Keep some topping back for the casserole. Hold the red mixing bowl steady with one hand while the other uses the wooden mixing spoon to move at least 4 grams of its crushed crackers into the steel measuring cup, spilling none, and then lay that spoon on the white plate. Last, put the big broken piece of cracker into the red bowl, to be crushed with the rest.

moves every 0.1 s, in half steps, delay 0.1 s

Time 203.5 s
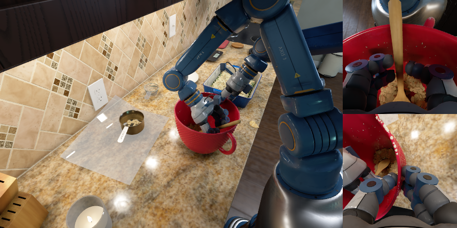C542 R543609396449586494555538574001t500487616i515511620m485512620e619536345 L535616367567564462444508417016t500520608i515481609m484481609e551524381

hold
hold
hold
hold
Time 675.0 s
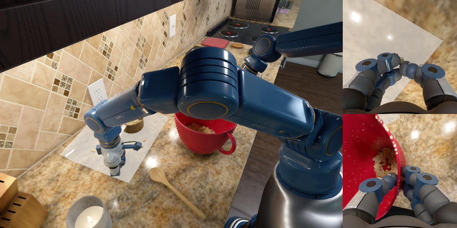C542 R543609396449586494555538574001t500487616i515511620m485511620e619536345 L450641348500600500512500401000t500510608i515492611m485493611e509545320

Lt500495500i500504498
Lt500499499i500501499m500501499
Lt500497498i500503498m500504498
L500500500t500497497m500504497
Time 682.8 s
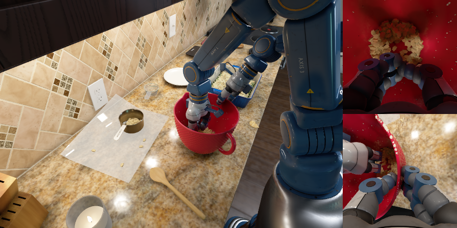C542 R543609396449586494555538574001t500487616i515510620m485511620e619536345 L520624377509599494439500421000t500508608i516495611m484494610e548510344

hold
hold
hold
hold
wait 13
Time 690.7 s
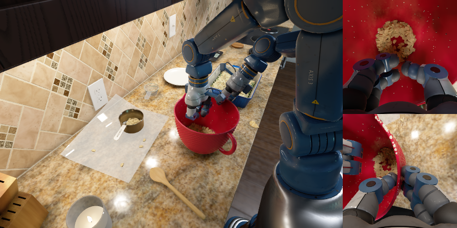C542 R543609396449586494555538574001t500487616i515510619m485511620e619536345 L517606376508599494438500422005t500515608i516488609m485487610e548510328

L434452460501524502500
L421480447503530500500
L415498442503532500500
L413506444501534502500
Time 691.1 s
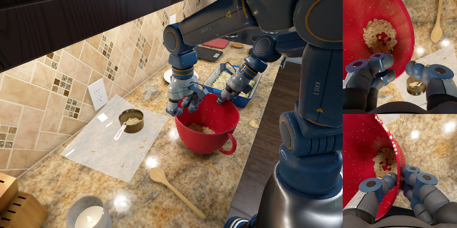C542 R543609396449586494555538574001t500487616i515510619m485511620e619536345 L502597367506600495424501435016t500520608i516481610m485482609e547511318

L416520451501536502500
Rm501496499 L420532459504536502500
L424544468504536502500
L429552474502536503500
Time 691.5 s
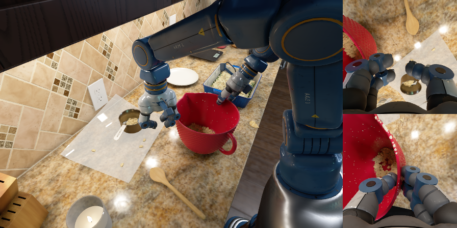C542 R543609396449586494555538574001t500487616i515510619m485511621e619536345 L484603357505600496410502457017t500520608i516481610m485481610e539516316

L431558480504538505500
L431558480505538504500
L431558480504536502500
L431560480502536503500
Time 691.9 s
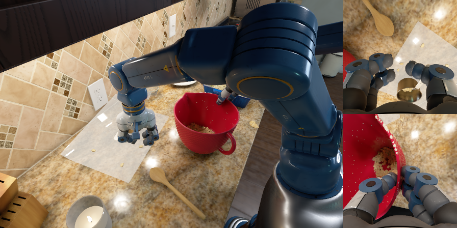C542 R543609396449586494555538574001t500487616i515510619m485511621e619536345 L469615351502600497401502484017t500520608i516481610m485481610e526528311

L436562489502534503500
L446560499504532502500
L459550506504526502500
L475538510502518503500
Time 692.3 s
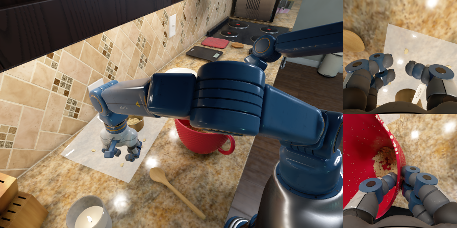C542 R543609396449586494555538574001t500487616i515510619m485511621e619536345 L456629349502600499400502510017t500520608i516481610m485481610e514543308

L489518509
L498504504
hold
hold
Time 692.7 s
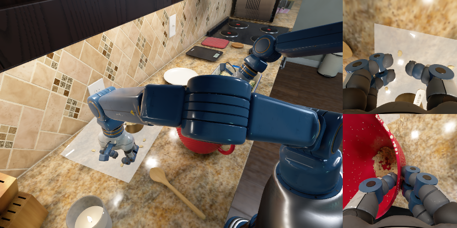C542 R543609396449586494555538574001t500487616i515510620m485511621e619536345 L453632351500600500401500515017t500520608i516481610m485481610e511548308

L501512502
L501526502
L501532502
L501530502
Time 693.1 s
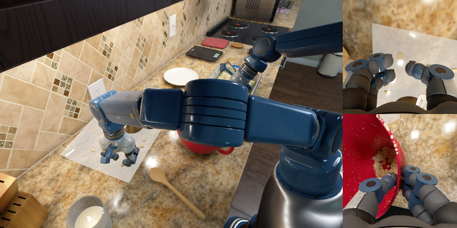C542 R543609396449586494555538574001t500487616i515510620m485510621e619536345 L454636351500600500401500515017t500520608i516481610m485481610e510550308

L501524502
L500516500
Ri500498499m499497498
hold
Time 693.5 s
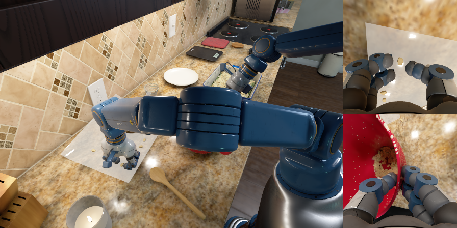C542 R543609396449586494555538574001t500487616i515510620m485510621e619536345 L454641351500600500401500515017t500520608i516481610m485481610e509553308

hold
hold
Lt500498501i500504500m500503500
Lt500495501i500506500m500505500
Lt500495500m500505500
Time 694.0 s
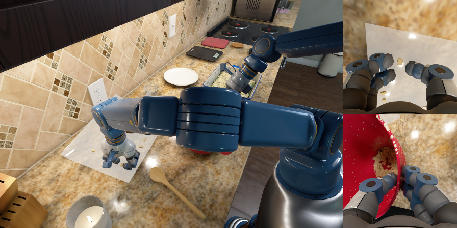C542 R543609396449586494555538574001t500487616i515510620m485511620e619536345 L454641351500600500401500515015t500520608i516482610m485482610e509553308

Lt500494499i500507501m500506501
Lt500494499i500507501m500507502
Lt500495500i500507501m500507501
Lt500495500i500506499m500506499
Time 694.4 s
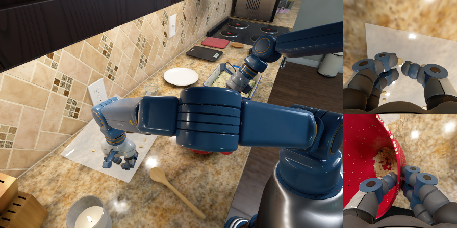C542 R543609396449586494555538574001t500487616i515510620m485511620e619536345 L454641351500600500401500515002t500513608i516489612m485488612e509553308

Lt500499500i500501500m500501500
L500502500t500498498i500502499m500502499
Lt500498498i500502499m500503499
hold
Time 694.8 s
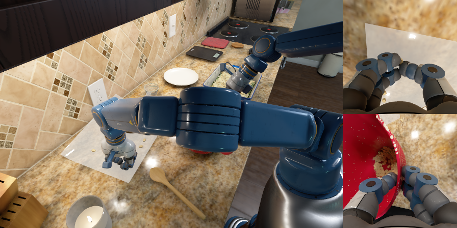C542 R543609396449586494555538574001t500487616i515510620m485511620e619536345 L454641351500600500401500515000t500510607i516492611m485492611e509553308

Lm500502499
Lt500499499i500501499
L503500500i500501499m500501499
hold
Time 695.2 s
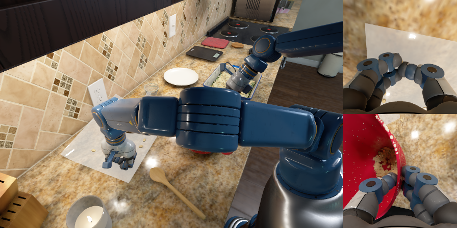C542 R543609396449586494555538574001t500487616i515510620m485511620e619536345 L454641351500600500401500515000t500509606i516494610m485494610e509553308

L500500500t500499500
hold
hold
Lt500499500
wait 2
L500496500i499501500
L500492500
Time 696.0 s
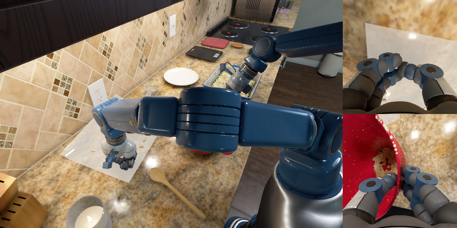C542 R543609396449586494555538574001t500487616i515510620m485511620e619536345 L454641351500600500401500515000t500508606i516494610m485494610e509553308

L500488500
L500484500m500501499
L500486500i500501499
hold
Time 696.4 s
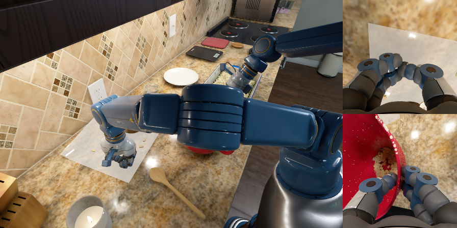C542 R543609396449586494555538574001t500487616i515510620m485511620e619536345 L454638351500600500401500515000t500508606i515494610m485494610e509552308

hold
Ri499498499m500496498 Lt500499500
hold
hold
hold
Lm500502499
Li499500500m500501500
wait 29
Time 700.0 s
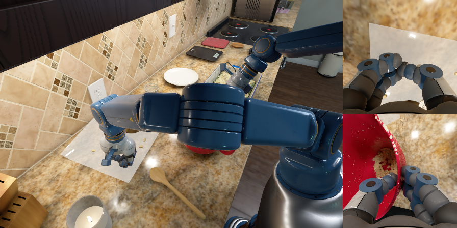C542 R543609396449586494555538574001t500487616i515511620m485511620e619536345 L454638351500600500401500515000t500508607i515494610m485494611e509551308

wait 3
Ri500499500m500495498
hold
L503500500t500501500i500499500m500499499
L507498499t500506501i500494501m500494500
L508498501t500510502i500490501m500489500
L508498501500502500500t500512501i500490498m500487501
L510498500i500490499m500490500
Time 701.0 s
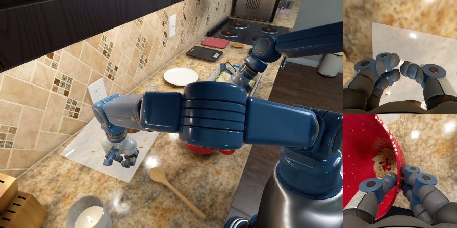C542 R543609396449586494555538574001t500487616i515511620m485511620e619536345 L455638351500600500401500515003t500514608i516489610m485488610e510551308

L507498499
L504498499m500497499
L503500500
hold
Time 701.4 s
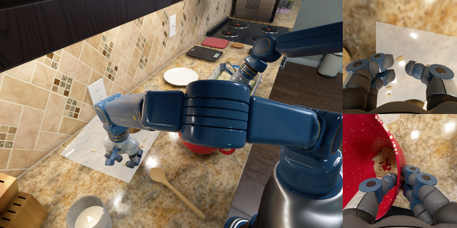C542 R543609396449586494555538574001t500487616i515511620m485511620e619536345 L456638351500600500401500516017t500520608i516481609m485481610e511550307

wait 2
L501506502
Rt500505498i500498499 L501512504
L500514503
L500512500
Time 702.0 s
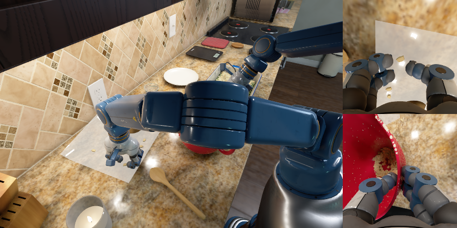C542 R543609396449586494555538574001t500487616i515511620m485511620e619536345 L456639351500600500401500516018t500521608i516481609m485480609e510550307

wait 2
L500500500
hold
Lt500497500i500503500m500503500
Lt500495500i500505500m500505500
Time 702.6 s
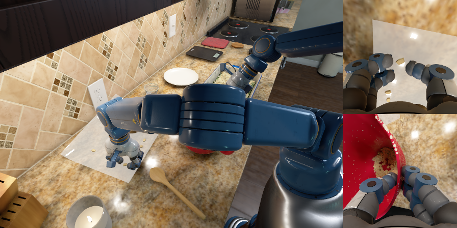C542 R543609396449586494555538574001t500487617i515511620m485511621e619536345 L456641351500600500401500516018t500521608i516481609m485480609e510551307

Lt500495500
Lt500495500i500505500m500505500
Lt500495500i500506502m500506502
Lt500495500i500506502m500506502
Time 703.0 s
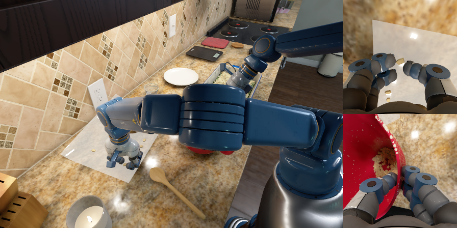C542 R543609396449586494555538574001t500487617i515511620m485511621e619536345 L456641351500600500401500516009t500516608i516485610m485485609e510551307

Lt500495500i500507501m500507501
Lt500495500i500506499m500506499
Lt500495500i500505499m500505499
Lt500495500
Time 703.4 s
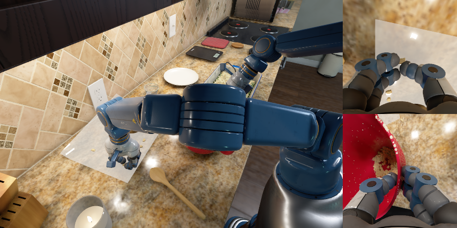C542 R543609396449586494555538574001t500487617i515511620m485511621e619536345 L456641351500600500401500516000t500511608i516491612m485491611e510551307

Lt500495500i500504499m500504499
Li500504498m500504498
Lt500498499i500502499m500502499
Lt500495496i499503497m500504497
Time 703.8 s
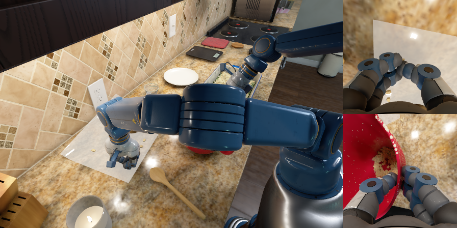C542 R543609396449586494555538574001t500487617i515511620m485511621e619536345 L456641351500600500401500516000t500506609i516495611m484494611e510551307

Lt500493494i499505495m500506495
Lt500493493i499506495m500507494
Lt500494495
Li499503498m501506496
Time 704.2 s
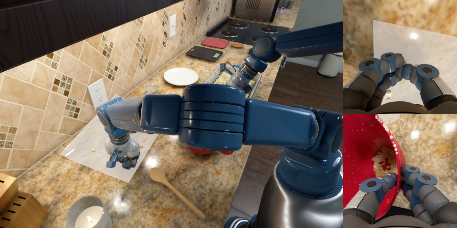C542 R543609396449586494555538574001t500487617i515511620m485511621e619536345 L456641351500600500401500516000t500503606i516498608m483495610e510551307

hold
Lt500496497
Lm502505496
L500496500m502505496
L500492500
L500488500i497502499
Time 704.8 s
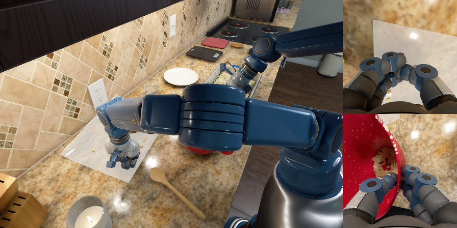C542 R543609396449586494555538574001t500487617i515511620m485511621e619536345 L456641351500600500401500516000t500501605i518500607m483496609e510551307

L501484502
L501488502
Lt500507502i497494504m502498501
hold
